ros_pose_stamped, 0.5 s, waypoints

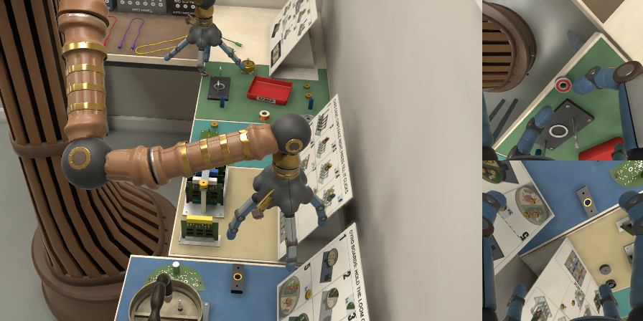R 445 -679 1013, 0 0 -100, 0 100 0, 195, tips 0 -110 179, 109 0 179, 0 109 179, -109 0 179. L 432 291 843, 0 0 -100, 34 94 0, 43, tips 0 31 163, 146 0 158, 0 -31 163, -146 0 158. Base. Camera 143 -1465 1973, 19 72 -67, 98 -21 5
right_pose: {position: {x: 0.4451, y: -0.6794, z: 1.0130}, orientation: {x: 0.000, y: 1.000, z: 0.000, w: 0.000}}
right_gripper: {position: 0.1954}
right_thumb: {thumb_x: 0.0000, thumb_y: -0.1096, thumb_z: 0.1789}
right_index: {index_x: 0.1094, index_y: 0.0000, index_z: 0.1790}
right_middle: {middle_x: 0.0000, middle_y: 0.1094, middle_z: 0.1790}
right_ring: {ring_x: -0.1094, ring_y: 0.0000, ring_z: 0.1790}
left_pose: {position: {x: 0.4321, y: 0.2909, z: 0.8431}, orientation: {x: 0.173, y: 0.985, z: 0.002, w: 0.001}}
left_gripper: {position: 0.0432}
left_thumb: {thumb_x: 0.0000, thumb_y: 0.0315, thumb_z: 0.1628}
left_index: {index_x: 0.1457, index_y: 0.0001, index_z: 0.1579}
left_middle: {middle_x: 0.0004, middle_y: -0.0314, middle_z: 0.1627}
left_ring: {ring_x: -0.1460, ring_y: 0.0000, ring_z: 0.1575}
base: {forward: 0.0000, left: 0.0000, turn_left: 0.000}

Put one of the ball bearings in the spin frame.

left_pose: {position: {x: 0.4332, y: 0.2919, z: 0.8018}, orientation: {x: 0.173, y: 0.985, z: -0.002, w: 0.001}}
left_gripper: {position: 0.0433}
left_thumb: {thumb_x: 0.0000, thumb_y: 0.0311, thumb_z: 0.1627}
left_index: {index_x: 0.1460, index_y: 0.0001, index_z: 0.1577}
left_middle: {middle_x: 0.0004, middle_y: -0.0315, middle_z: 0.1626}
left_ring: {ring_x: -0.1459, ring_y: 0.0000, ring_z: 0.1570}
base: {forward: 0.0001, left: -0.0002, turn_left: 0.000}
